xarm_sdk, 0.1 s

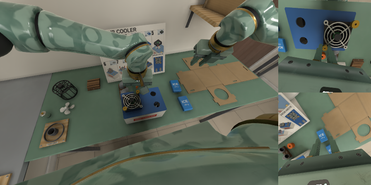R 405 -381 214, 31 -12 -94, -39 -92 -1, 30. L 374 -78 147, 0 0 -100, 24 97 0, 16. Base. Camera 147 -19 518, 50 -15 -85, -28 -96 0
right.set_servo_cartesian([405.0, -380.6, 214.5, -179.4, -19.5, -23.2])
right.set_gripper_position(231)
left.set_servo_cartesian([373.5, -78.1, 146.7, -179.8, -0.2, 166.1])
left.set_gripper_position(121)
base.move(0.0, 0.0, 0.0)

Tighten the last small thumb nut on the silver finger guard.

right.set_servo_cartesian([405.4, -380.6, 214.3, -179.4, -19.5, -23.2])
left.set_servo_cartesian([372.1, -77.8, 145.7, -179.5, -0.2, 136.4])
left.set_gripper_position(0)
base.move(0.0, 0.1, 0.0)
